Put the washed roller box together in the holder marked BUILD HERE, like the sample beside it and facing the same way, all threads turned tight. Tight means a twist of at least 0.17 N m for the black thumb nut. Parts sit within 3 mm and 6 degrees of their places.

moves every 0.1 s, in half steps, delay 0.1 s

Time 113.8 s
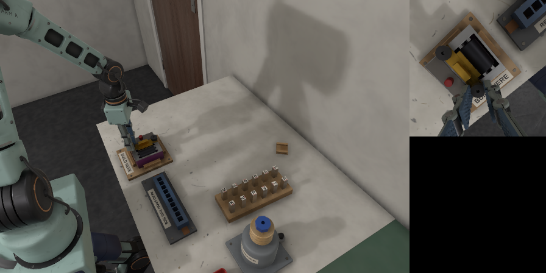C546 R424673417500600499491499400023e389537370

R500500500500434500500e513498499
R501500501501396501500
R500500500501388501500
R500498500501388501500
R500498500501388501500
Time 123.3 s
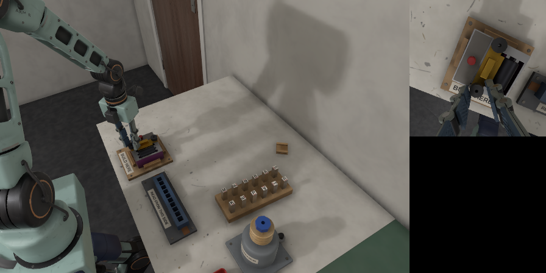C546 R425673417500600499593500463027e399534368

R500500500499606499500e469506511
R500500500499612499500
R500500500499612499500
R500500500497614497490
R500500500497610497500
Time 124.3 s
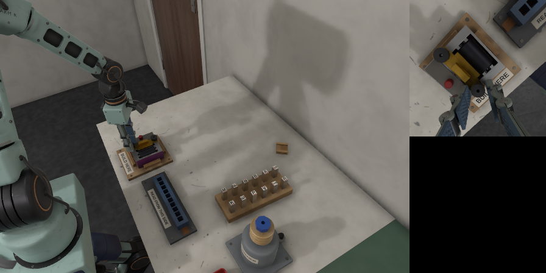C546 R424673417500600499505499400029e390536371

R499500501501388501500
R500500500501388501500e525496492
R501500499501390501500
R500500500501404501487
R500500500500480500500
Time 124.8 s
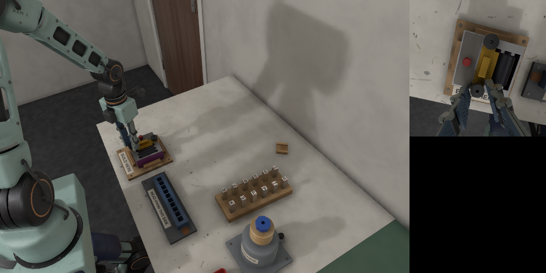C546 R424673417500600499589499454029e398535368

R500500500497564500500
R500500500499606499500
R500500500499612499500e465506510
R499500501499612499500
R499500501497612497490
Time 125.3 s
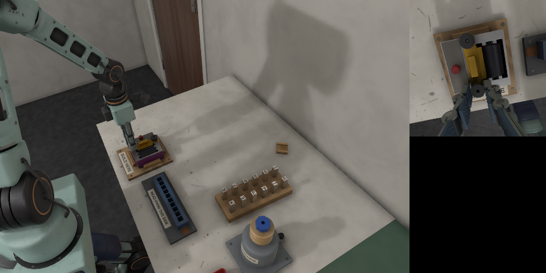C546 R424673417499600499543499410023e395535369

R500500500497604497500
R500500500499588499500
R500500500499552499500
R500500500499518499500
hold
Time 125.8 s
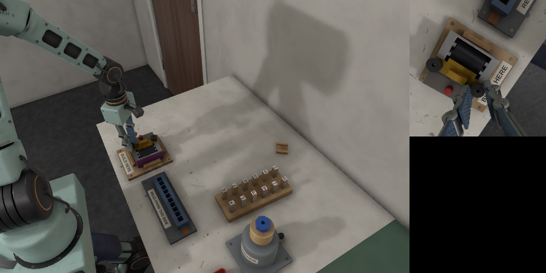C546 R424673417499600499472499404023e388537371

hold
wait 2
R501500499500456500510
R501500499500412500506
R501500499501396501500e525494494
R499498501501396501500
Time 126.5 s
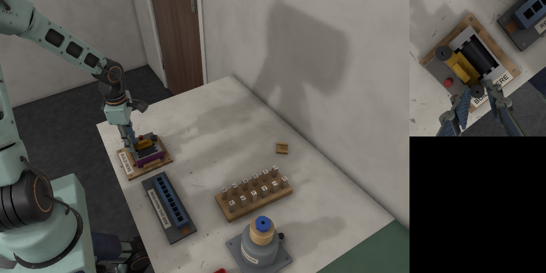C546 R424673417500600499513499401029e391536370

R500500500501396501500
R501500501500394503500
R500500500500396503500
R500498500501410501487
R500498500500484500500
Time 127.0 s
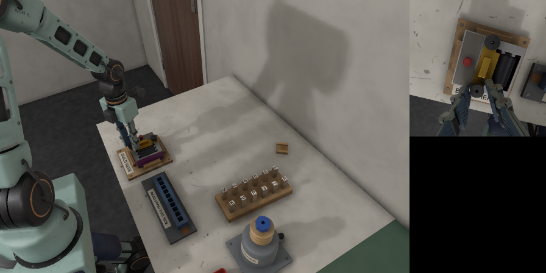C546 R424673417500600498589500454029e398535368

R500500500499566499500
R500502500499606499500e467506510
R500502500499612499500
R499502501499612499492
R499502501497612497500
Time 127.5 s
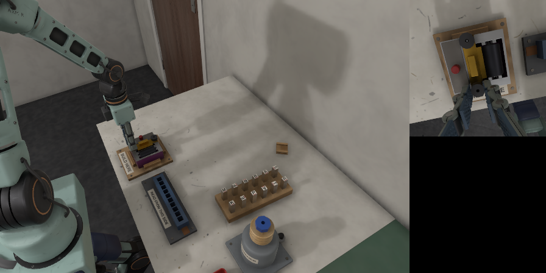C546 R424672417499600498542499409022e395535369

R500502500497610497500
R500502500497596497510e465512513
R500502500499518499507
R500502500500436500500
R503500500501396501500
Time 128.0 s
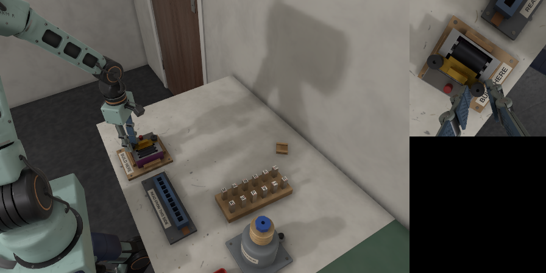C546 R424673417500600498486498401029e388537371

R500498500501388501500
R499498501503390503500
R500500500501390501500
R501500499501390501500e524496493
R500500500501402501487
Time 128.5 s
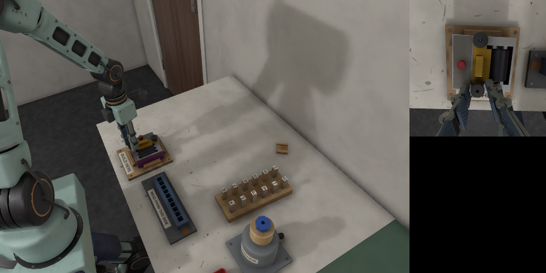C546 R424673417500600499571499429029e397535368

R500500500500482500500
R500500500499566499500
R500500500499606499500
R500500500499612499500
R500500500499612499500e465508513
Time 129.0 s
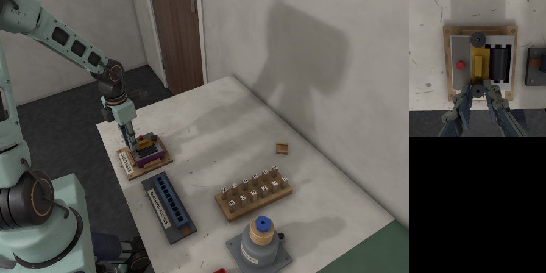C546 R424673417500600499568499426023e396535368

R500500500499610499490
R500500500497608497500
R500500500497596497510
R500500500499520499506
R500500500500436503500
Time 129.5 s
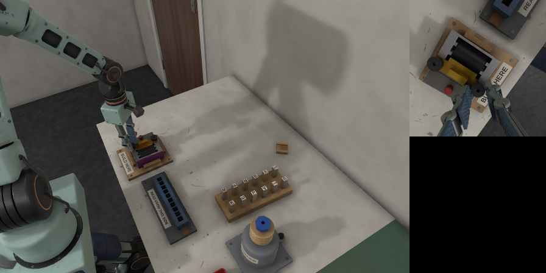C546 R424673417500600499474499403025e388537371

R503500500500398503500e528494492
R500500500501390501500
R497500500501386501500
R500500500501388501500
R501500501501390501500
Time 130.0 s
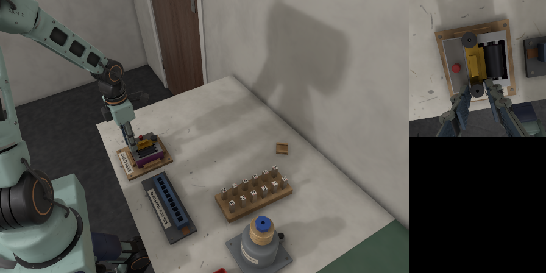C546 R424673417500600498555499417029e395535369

R500498500501406501488
R500498500501482501500
R500500500500564500500e480502508
R500500500499606499500
R500500500499610499500
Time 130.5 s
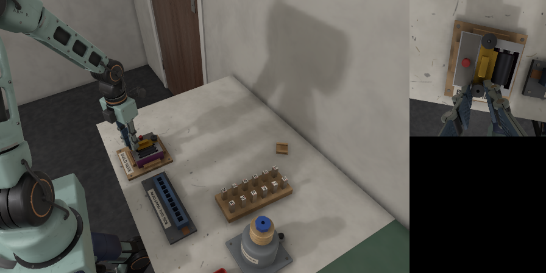C546 R424673417500600499575499434023e398534368

R500500500499612499490
R500500500496610499500
R500500500496610499500e459514515
R500502500497596497510
R500500500499518499506
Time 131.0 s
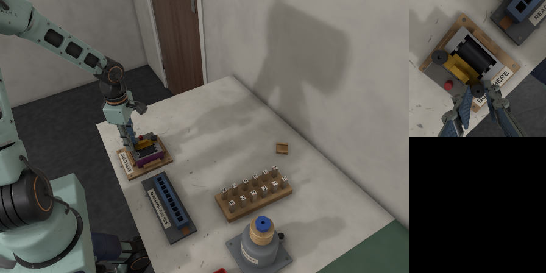C546 R424673417499600499482499402023e390536371

R500500500500436500500
R501500499501396501500
R500500500501390501500
R501500501501388501500
R500500500501388501500
